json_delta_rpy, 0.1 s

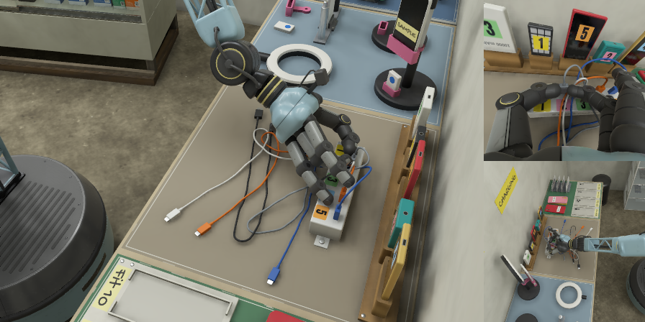R 1001 54 62, 88 -20 -43, -14 -98 16, 9, tips 0 -18 159, 30 95 176, 0 15 161, -30 95 176. Camera 1022 -598 721, -23 64 -73, 94 33 -1

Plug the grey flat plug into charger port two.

{"arm": {"position": {"x": -0.5, "y": -1.0, "z": -1.6}, "grip": 0.00, "thumb": {"thumb_x": 0.0, "thumb_y": 1.0, "thumb_z": -0.9}}}
